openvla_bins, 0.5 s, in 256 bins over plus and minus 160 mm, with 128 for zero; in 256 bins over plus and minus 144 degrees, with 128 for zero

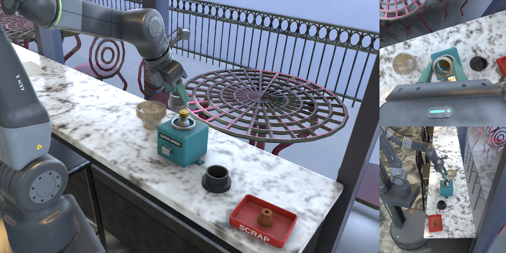R -31 -85 928, 33 63 70, 63 41 -66, 49. Camera 574, 4 -87 -49

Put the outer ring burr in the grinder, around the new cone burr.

137 135 130 128 128 128 89
